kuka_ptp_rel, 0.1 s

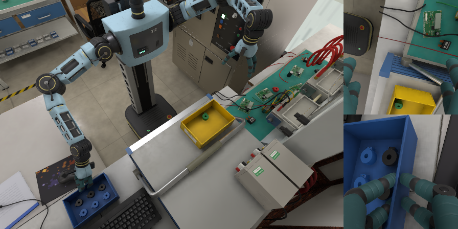R joints 14 84 -41 83 -136 41 20, 460 -650 44, 41 -46 -79, -91 -17 -37, 0, tips 19 -9 130, 19 6 130, -19 7 130, -19 -7 131. L joints 133 29 -124 68 -53 95 45, 540 220 390, 0 0 -100, 97 26 0, 112, tips 19 66 131, 19 -66 131, -19 -66 131, -19 66 131. Torso joints 680. Camera 838 -410 976, -41 33 -85, 61 79 1

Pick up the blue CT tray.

R: SET_middle({middle_x 0.0, middle_y -0.4, middle_z 1.7})
L: PTP_REL {A1 0.02, A2 0.04, A3 0.00, A4 0.05, A5 -0.01, A6 -0.01, A7 0.01}
